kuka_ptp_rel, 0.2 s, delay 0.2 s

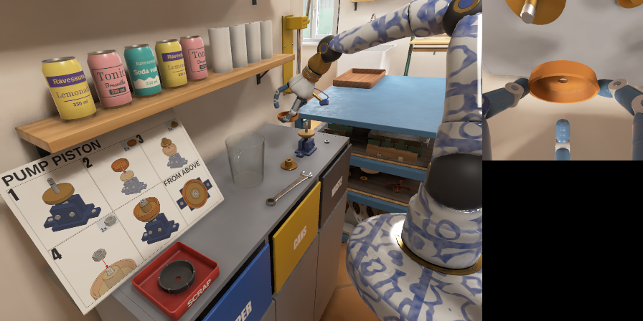R joints 80 35 69 98 -21 37 -83, 588 -205 161, 58 10 -81, 22 94 28, 66, tips 0 -47 146, 40 25 147, -25 15 144. Torso joints 510. Base. Camera 62 588 485, 61 -64 -48, -75 -66 -8

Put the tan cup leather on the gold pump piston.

PTP_REL {A1 6.38, A2 -2.66, A3 2.22, A4 4.33, A5 2.35, A6 -3.45, A7 0.77}
GRIP(49.4)
SET_thumb({thumb_x 0.0, thumb_y -1.4, thumb_z 0.8})
SET_index({index_x 2.4, index_y 1.6, index_z 1.0})
SET_middle({middle_x -2.3, middle_y 1.0, middle_z 1.4})
